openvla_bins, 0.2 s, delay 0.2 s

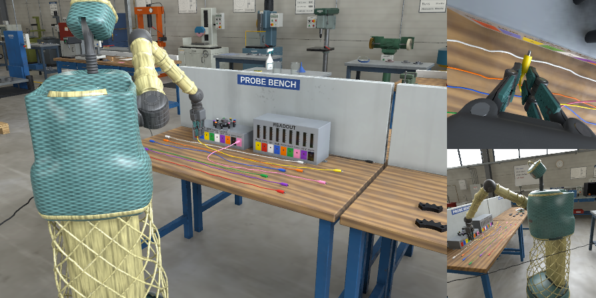R -144 -97 2466, 6 93 37, 82 16 -55, 13. Base. Camera 774, -2 -95 -32

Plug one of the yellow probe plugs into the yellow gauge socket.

128 129 128 128 128 128 0 128 128 128
